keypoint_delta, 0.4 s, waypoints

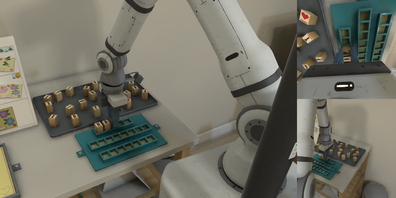R -87 629 783, 0 100 -1, 51 -1 -86, 23. Base. Camera 670, 3 57 82, 100 -5 0

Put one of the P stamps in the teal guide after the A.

R500504500495500510507500489 B500500500
